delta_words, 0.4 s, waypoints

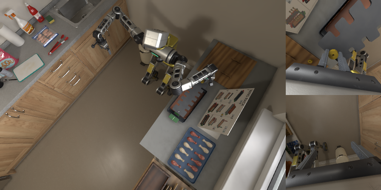R -468 1104 856, 0 100 0, -78 0 63, 110. L 408 1113 490, -1 100 0, -99 -1 13, 29. Base. Camera 1281, -9 94 32, 100 9 0

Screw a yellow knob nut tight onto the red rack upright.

R up 1 L right 1 cw 55 close 11 B500500500
